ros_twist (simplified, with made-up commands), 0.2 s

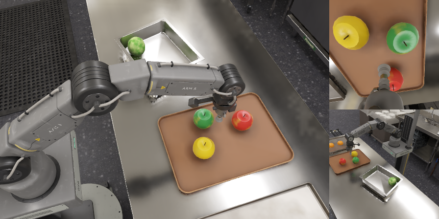R 686 4 1004, 0 0 -100, 0 100 0, 40. Camera 423 -390 1758, 11 54 -84, 96 -27 -4

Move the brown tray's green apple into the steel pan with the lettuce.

twist: {linear: {x: -0.049, y: 0.089, z: -0.062}, angular: {x: 0.00, y: 0.00, z: 0.00}}
gripper: {position: 0.040}
